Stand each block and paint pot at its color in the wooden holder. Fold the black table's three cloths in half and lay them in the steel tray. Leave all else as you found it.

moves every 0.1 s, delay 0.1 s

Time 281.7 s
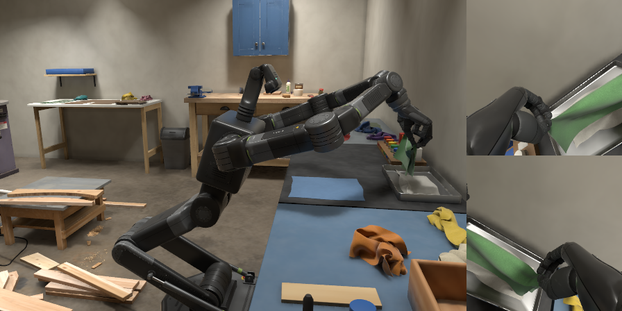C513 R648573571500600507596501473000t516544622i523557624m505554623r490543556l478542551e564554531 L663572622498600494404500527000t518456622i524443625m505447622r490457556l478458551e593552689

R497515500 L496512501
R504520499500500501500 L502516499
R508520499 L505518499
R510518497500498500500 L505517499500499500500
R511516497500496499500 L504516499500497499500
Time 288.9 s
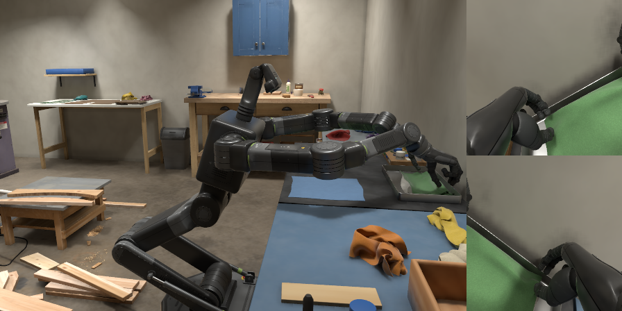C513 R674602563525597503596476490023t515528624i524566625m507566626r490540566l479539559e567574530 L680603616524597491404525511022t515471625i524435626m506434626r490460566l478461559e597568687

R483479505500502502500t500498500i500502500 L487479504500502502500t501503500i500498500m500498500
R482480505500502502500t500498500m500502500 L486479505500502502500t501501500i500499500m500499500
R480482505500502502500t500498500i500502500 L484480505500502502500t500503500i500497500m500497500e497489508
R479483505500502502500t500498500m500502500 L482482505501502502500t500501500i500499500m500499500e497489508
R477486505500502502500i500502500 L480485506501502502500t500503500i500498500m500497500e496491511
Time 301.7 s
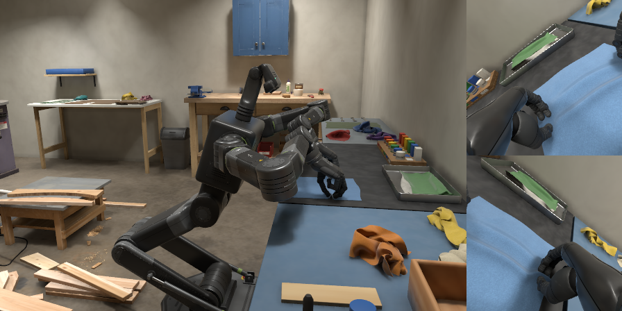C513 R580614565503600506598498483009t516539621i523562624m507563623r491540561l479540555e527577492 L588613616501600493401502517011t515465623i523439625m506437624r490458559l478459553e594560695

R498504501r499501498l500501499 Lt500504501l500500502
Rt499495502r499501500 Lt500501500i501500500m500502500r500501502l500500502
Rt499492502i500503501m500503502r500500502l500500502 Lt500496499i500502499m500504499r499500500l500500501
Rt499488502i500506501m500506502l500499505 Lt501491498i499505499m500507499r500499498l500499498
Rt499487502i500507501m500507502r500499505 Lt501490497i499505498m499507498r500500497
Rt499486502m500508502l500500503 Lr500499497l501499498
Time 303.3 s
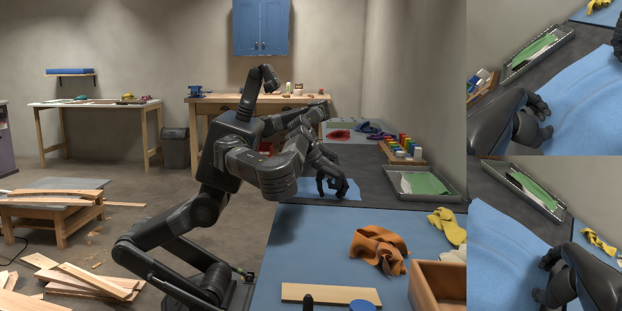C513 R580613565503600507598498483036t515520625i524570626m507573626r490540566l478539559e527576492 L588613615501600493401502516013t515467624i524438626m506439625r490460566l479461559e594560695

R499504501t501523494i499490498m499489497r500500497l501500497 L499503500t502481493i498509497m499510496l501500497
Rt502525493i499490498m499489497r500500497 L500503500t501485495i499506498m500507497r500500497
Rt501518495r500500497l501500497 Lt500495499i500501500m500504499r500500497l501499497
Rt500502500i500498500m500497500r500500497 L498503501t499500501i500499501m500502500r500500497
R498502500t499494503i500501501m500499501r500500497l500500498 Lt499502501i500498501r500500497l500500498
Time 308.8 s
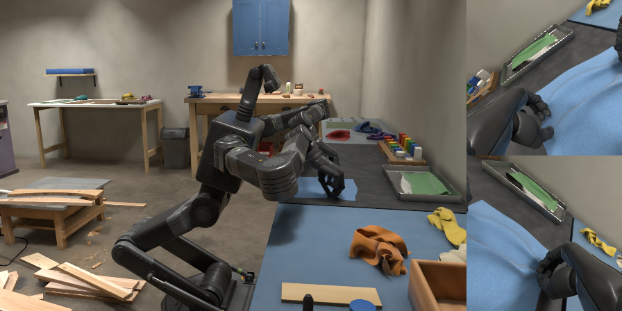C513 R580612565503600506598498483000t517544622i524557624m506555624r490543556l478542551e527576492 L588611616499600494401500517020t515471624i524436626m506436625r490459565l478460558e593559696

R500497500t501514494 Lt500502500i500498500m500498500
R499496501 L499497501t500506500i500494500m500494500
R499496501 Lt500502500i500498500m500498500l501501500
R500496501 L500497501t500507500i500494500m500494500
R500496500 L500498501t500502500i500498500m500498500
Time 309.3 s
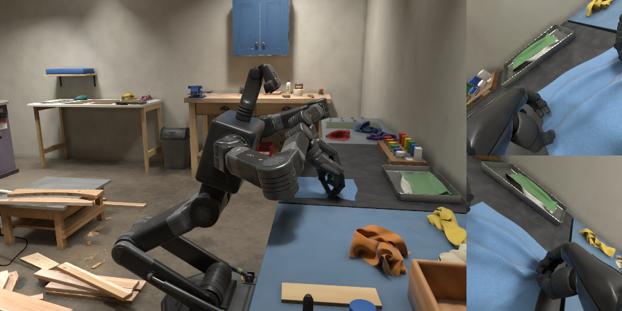C513 R580611565503600506598498483000t517544622i524557624m506555624r490543556l478542551e527576492 L587610616499600494401500517030t515476624i524430626m506430625r490459566l479461559e593558696

R500496501 L499498501t500507500i500494500m500494500
R499496501 L499498501t500502500i500498500m500498500
R499497501 L499498501t500507500i500494500m500494500
R499497501 L499498501t500502500i500498500m500498500
L499498501t500505500i500495500m500495500
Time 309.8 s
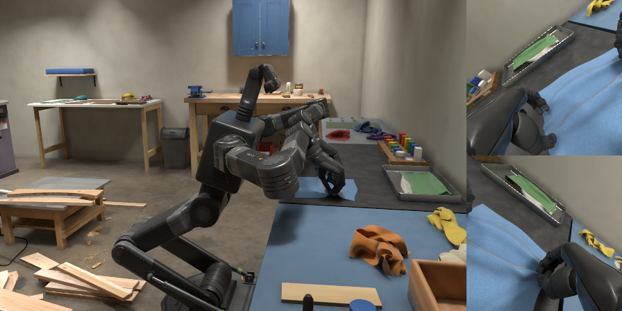C513 R580610565503600506598498483000t517544622i524557624m506555624r490543556l478542551e527575492 L588609616499600494401500517046t515484624i524423626m506423625r490459566l479461559e593558696

hold
hold
R500499500
hold
L499499501
R499499501
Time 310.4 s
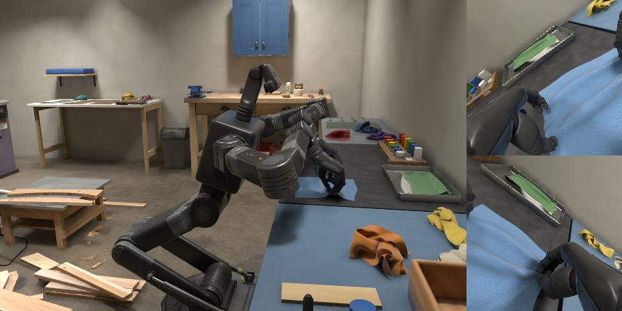C513 R580609565503600506598498483000t517544622i524557624m506555624r490543556l478542551e527575492 L587609616499600494401500517052t514487624i524420626m506419625r490459566l479461559e593558696

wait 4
L498501500500502500500
L497503499500504500500
L496506499499506499500
L497507499499506499500
L497506500
L499504500
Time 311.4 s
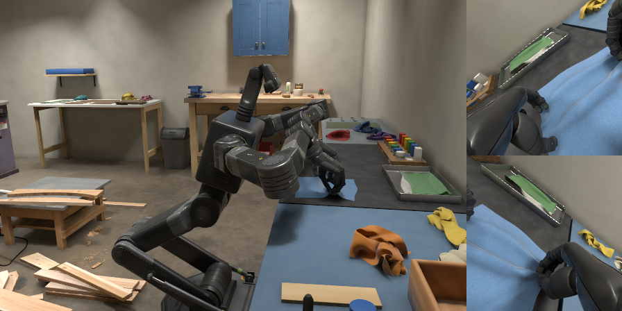C513 R580609565503600506598498483000t517544622i524557624m506555624r490543556l478542551e528575492 L586611615499600494403501524052t514487624i524420626m506419625r490459566l479461559e593560697

L499502500
hold
hold
hold
L499500501
L499502501
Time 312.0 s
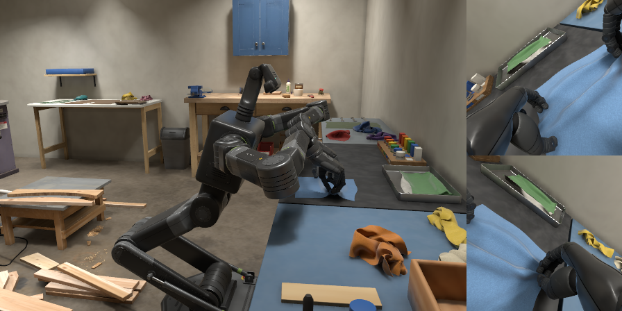C513 R580609565503600506598498483000t517544622i524557624m506555624r490543556l478542551e527575492 L586612615499600494403501524052t514487624i524420626m506419625r490459566l479461559e593561697

L499503500
L499504500
L499504500
L499505500t501500500
hold
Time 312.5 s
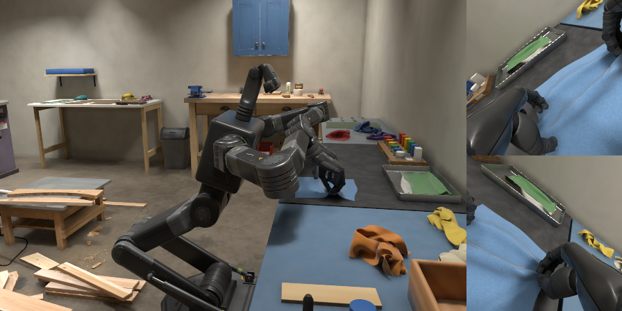C513 R580609565503600506598498483000t517544622i524557624m506555624r490543556l478542551e528575492 L586613615500600493403501524052t514487624i524420626m506420625r490459566l479461559e594561697

L499504501
L499503501t502499501
hold
Lt502499500m500499501
hold
Lt503499500
hold
Lt503498500
Lt502497500i500502500m500501501
Lt501491500i500505500m500503500r500500499
Lt502482498i499509499m500508499r500500497l500500498
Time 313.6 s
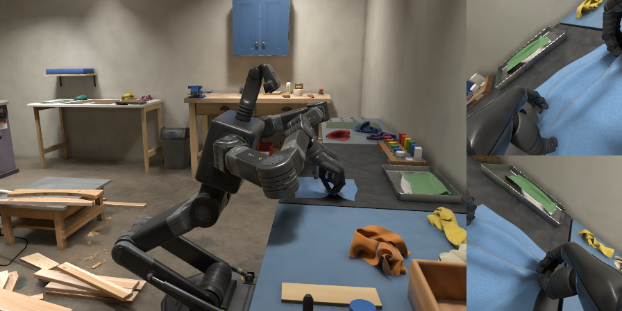C513 R580609565503600506598498483000t517544622i524557624m506555624r490543556l478542551e528575492 L586613615500600494403501524052t514487624i524421626m506420625r490459566l479461559e594561697

Lt502475496i499511498m500512498l501500497
Lt503475495i499509498m500511497r500500497
Lt502483497m500507499r499500497l501499497
Lt501495499i500503500l500500498
Lt499504502i501499501m500499502r499500500l501500500
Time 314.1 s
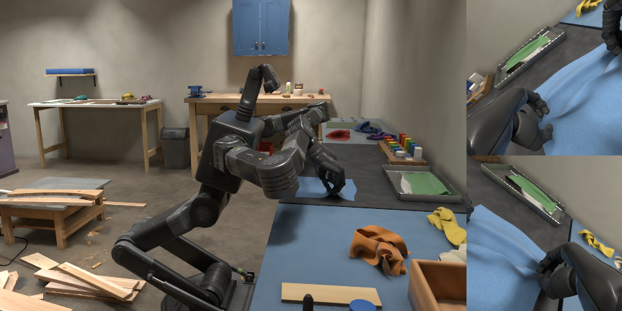C513 R580610565503600506598498483000t517544622i524557624m506555624r490543556l478542551e528575492 L587614615499600493403501524016t516464621i523434623m506433622r490460562l480461556e594562697

Lt499512503i501494502m500495502r500500502l500500502
Lt499516503i501491501m500493502l500500502
Lt499515502m500492502r500500502l500500502
L499502501t499515502i500494501m500492502r500500502l500500502
Lt499515502i500498501m500493502r500500502
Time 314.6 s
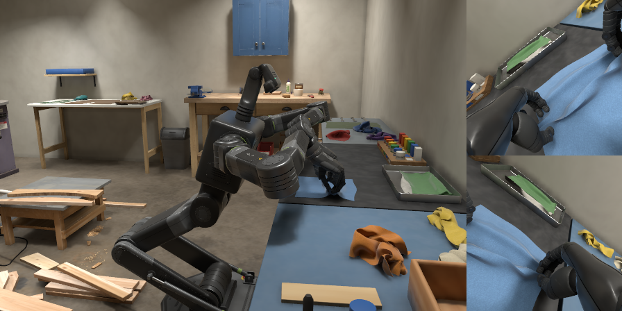C513 R580609565503600506598498483000t517544622i524557624m506555624r490543556l478542551e528575492 L587613615500600493403502524029t516472623i524427625m506429624r490460563l479461557e594561697

Lt499515502m500493502r500500502l500500502
Li500503500m500496502
L498504502
Lt500506501i500504500m500500501
Lt500498500i500503499m500501500
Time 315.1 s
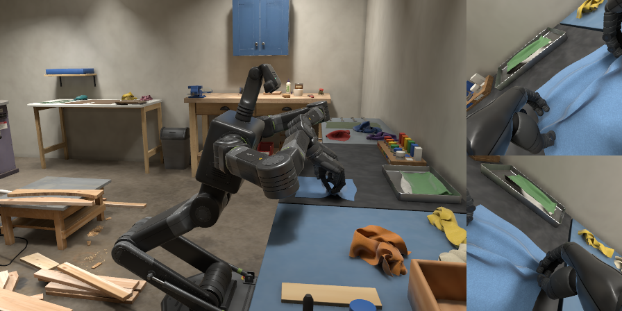C513 R580609565503600506598498483000t517544622i524557624m506555624r490543556l478542551e528575492 L587613615500600493403502524036t515478624i524427626m506427625r490460566l479461560e594561697

Lt501488498i499507499m500506499r500500498l500500498
Lt502479495i499510498m500510497r500500497l501500497
L498503501t502479494i499509498m500512497r500500497
L498503501t501484495i499507498m500511497r500500497l501499497
Lt500498500i500502500m500506500r500500497
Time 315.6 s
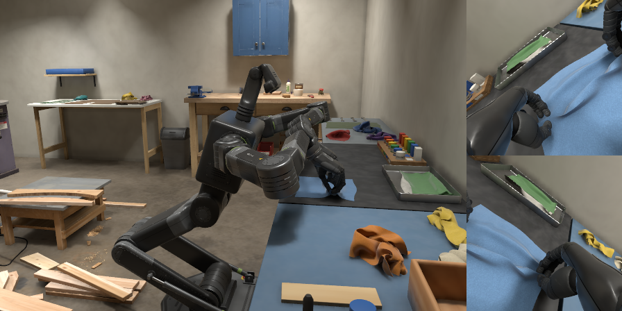C513 R580610565503600506598498483000t517544622i524557624m506555624r490543556l478542551e528575492 L587614615500600493403501524006t517458619i523438624m506436623r490460563l479461556e594562697

L498502501t499504502i500501500m500502501r500500497l500500498
L498503501t499506503i501500501m500501501r500500497l500500498
L498504501t499506503m500500501l500499498
Lt499505502r500499498
Lr500498500
Lt499505501l500500501
Lt499506502i500498501r500500502
Lt499509502i500496501m500497502r500502503l500501504
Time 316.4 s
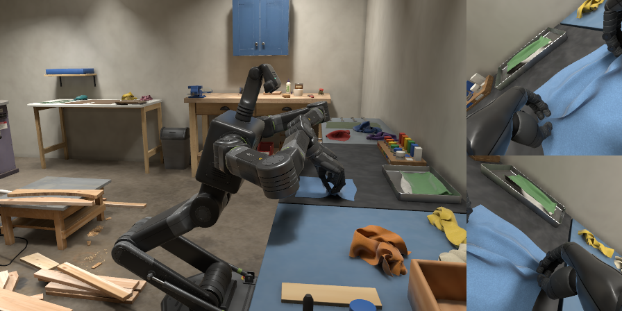C513 R580609565503600506598498483000t517544622i524557624m506555624r490543556l478542551e528575492 L587614615500600493403502524010t516462622i523438624m506437623r490458559l478459553e594562697

Lt499511502i500495501m500496502r500503504
Lt499512502i501494501r500502504l500500503
Lt499513502i501494501m500496502r500500502l500500502
Lt499511503i501496501m500497502r500499502
L498503502t499511503l500500501
Lt500503501i500500501m500499501l501501501
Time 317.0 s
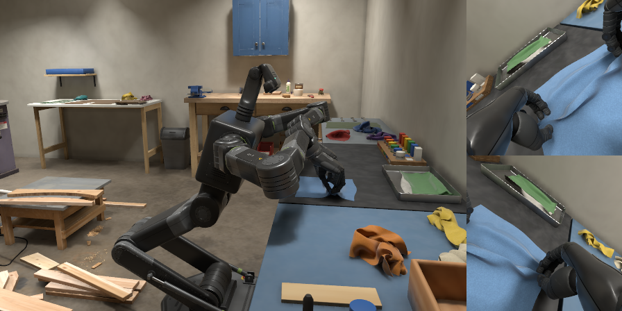C513 R580609565503600506598498483000t517544622i524557624m506555624r490543556l478542551e528575492 L587613615500600493403502524017t515467623i524434625m506436624r490460565l478460559e594562697

Lt500496499i499504499m500502500r500499498l501500499
Lt501490497i499507498m500505499r500500497l501500497
Lt502483494i499511496m500508497
Lt502485495i499509497m500509497r500500497l500500498
L497503501r500500497l500500498
L498503501i499506499l500499498
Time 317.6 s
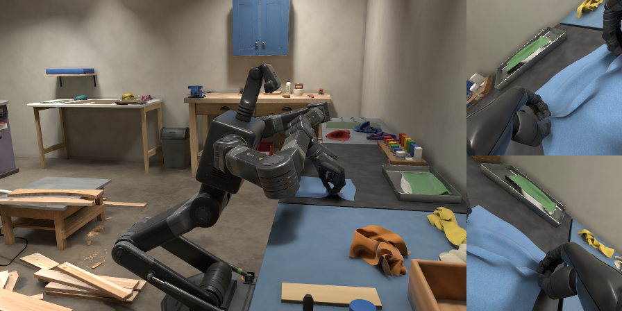C513 R580609565503600506598498483000t517544622i524557624m506555624r490543556l478542551e528575492 L587614615500600493403502524002t516457620i523441623m506440623r491460562l479460556e594562697

Lt501490496m499506498r500500497l500499498
L499504501i499507498m499507498l500499498
Lt501489496i499508498r499499498l500499498
Lm500507498l500499498
Lm500507498r500499499
L498504502t501488495r500499499
